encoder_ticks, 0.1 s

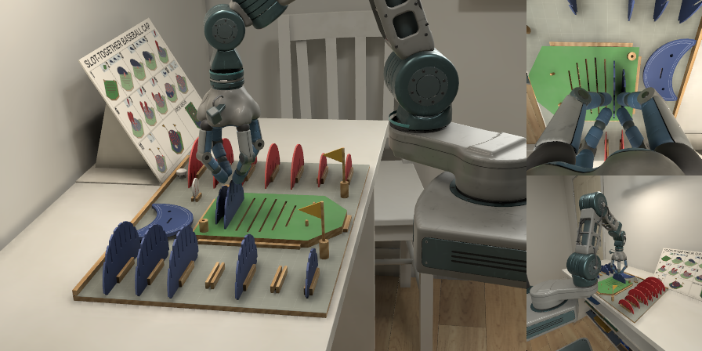R joints 24 -52 11 115 -1 54 61, 511 96 865, 1 1 -100, 84 -54 0, 19, tips 0 -19 157, 19 0 157, 0 19 157, -19 0 157. Torso joints 503. Base. Camera -162 1407 1426, 39 -84 -36, -91 -41 -5
2317,1458,2171,3356,2041,2658,2747,19,0,-19,157,19,0,157,0,19,157,-19,0,157,503,0,0,2048

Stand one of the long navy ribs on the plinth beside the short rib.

2303,1462,2166,3338,2042,2682,2757,19,0,-20,157,19,0,156,0,19,157,-19,0,157,503,0,0,2048
